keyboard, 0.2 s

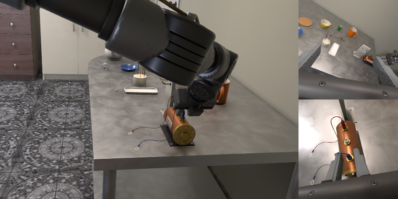R 136 392 902, -13 71 69, 98 0 19, 24. L -331 89 1272, 91 40 12, 26 -30 -92, 110. Camera 1298, 3 37 93, 100 -8 0

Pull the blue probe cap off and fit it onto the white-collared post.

R> f1
